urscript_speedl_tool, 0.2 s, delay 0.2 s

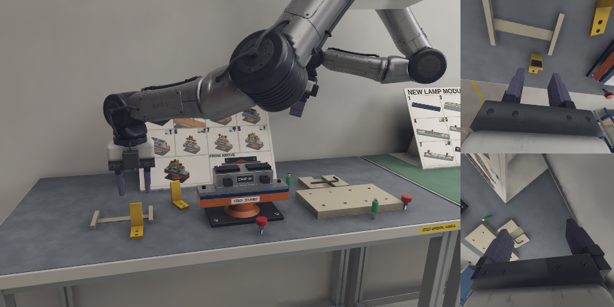R 219 183 1136, -22 97 5, 20 0 98, 94. L -212 289 716, 1 100 0, 97 -1 22, 44. Base. Camera 392, 0 28 96, 100 0 0

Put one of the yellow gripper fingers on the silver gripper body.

speedl(in_tool([0.000, 0.000, 0.000, 0.00, 0.00, 0.00]), a=5) # right
rq_move(0) # right
speedl(in_tool([0.002, -0.002, 0.007, 0.00, 0.00, 0.00]), a=5) # left
rq_move(136) # left
set_base([0.000, 0.000, 0.00])
